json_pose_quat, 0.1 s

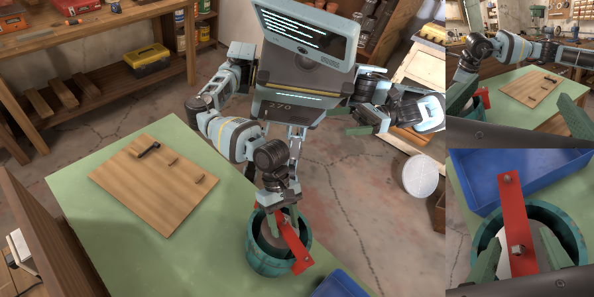R 691 -27 1045, 49 36 -79, 58 -81 -1, 54. L 396 92 1192, 29 -95 -9, -93 -26 -27, 110. Base. Camera 1028 -171 1714, -65 -8 -75, -18 98 5
{"right": {"position": [0.691, -0.027, 1.045], "rotation": [0.102, -0.902, -0.287, -0.307], "gripper": 0.054}, "left": {"position": [0.396, 0.092, 1.192], "rotation": [0.323, 0.529, -0.515, 0.592], "gripper": 0.110}, "base": [0.000, 0.000, 0.000]}

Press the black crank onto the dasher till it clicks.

{"right": {"position": [0.685, -0.031, 1.061]}, "left": {"position": [0.396, 0.092, 1.193]}}
